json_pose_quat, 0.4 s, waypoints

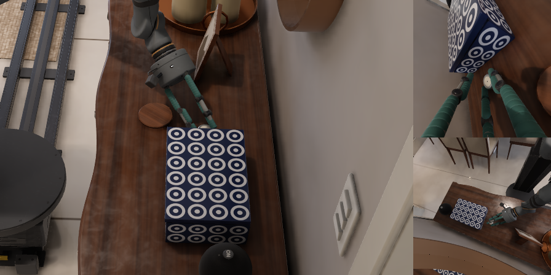R 640 -264 805, 53 -66 -54, -84 -33 -42, 44. Camera 522 -1448 2050, 7 68 -73, 100 -2 8
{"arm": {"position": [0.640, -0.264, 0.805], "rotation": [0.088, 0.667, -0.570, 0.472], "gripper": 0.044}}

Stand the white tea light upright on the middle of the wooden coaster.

{"arm": {"position": [0.621, -0.255, 0.832], "gripper": 0.041}}
